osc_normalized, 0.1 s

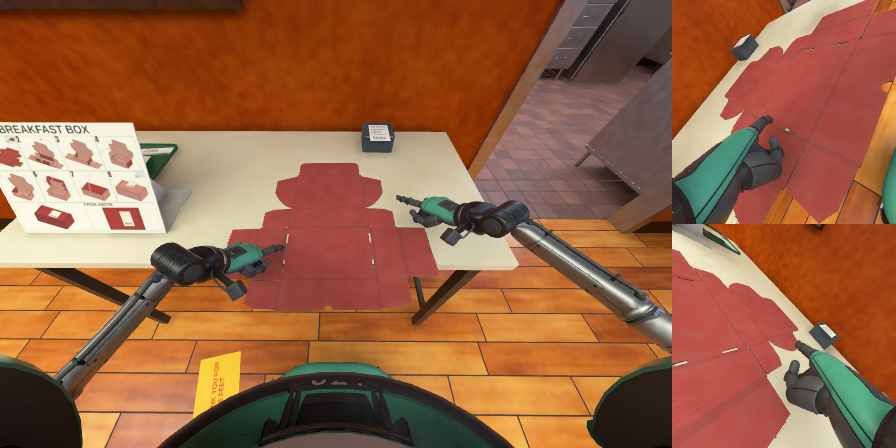R 484 -228 854, 14 11 -98, 87 46 18, 0, tips 26 84 87, 26 143 97, 6 40 64, -10 38 58, -21 38 55. L 354 202 815, -7 4 -100, -87 49 8, 0, tips 26 -84 88, 27 -143 97, 5 -40 64, -10 -38 58, -21 -38 54. Base. Head 0 48. Camera 109 0 1348, 62 0 -79, 0 -100 0

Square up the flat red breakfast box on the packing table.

[0.047, -0.001, 0.041, 0.032, -0.057, 0.095, 1.00, 0.000, 0.000, 0.000, 0.000, 0.000, 0.000, 0.000, 0.000, 0.000, 0.000, 0.000, 0.000, 0.000, 0.000, 0.000, -0.086, -0.059, 0.002, 0.001, 0.003, -0.115, 1.00, 0.000, 0.000, 0.000, 0.000, 0.000, 0.000, 0.000, 0.000, 0.000, 0.000, 0.000, 0.000, 0.000, 0.000, 0.000, 0.000, 0.000, 0.000, 0.000, 0.000]
